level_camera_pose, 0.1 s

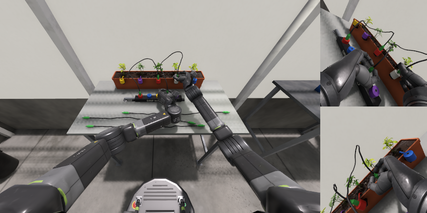R 103 392 631, -74 12 66, 67 0 75, 6, tips 19 32 105, 18 62 107, 7 44 69, -10 42 59, -22 40 54. L 51 454 540, 38 22 90, 92 0 -39, 5, tips 20 -33 106, 18 -62 108, 6 -44 67, -10 -41 59, -22 -40 53. Base. Head 0 45. Camera 533, 0 75 66, 100 0 0
R526598408426512566567500575006t500500500i500500500m500500500r500500500l500500500 L513613385538522590592500461005t500500500i500500500m500500500r500500500l500500500 B500500500 E500500

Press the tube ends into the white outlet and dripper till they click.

R526598408426512566567501575007t498499501i499501500m499500505r500497504l500500502 L513613385538522590592500461007t497501501i500499500m500500506r500500504l500501502
